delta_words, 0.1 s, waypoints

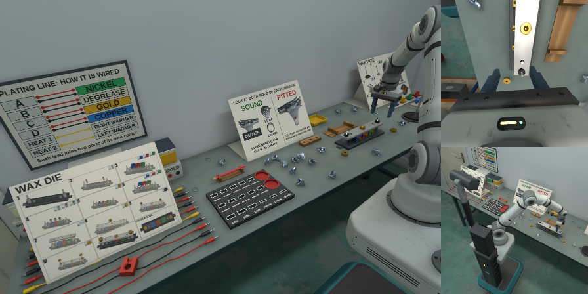R 729 544 1083, 1 100 1, -58 0 82, 64. Base. Camera 670, -5 53 85, 100 9 0

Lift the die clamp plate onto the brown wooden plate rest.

R left 52 down 1 near 10 cw 4 B500500500
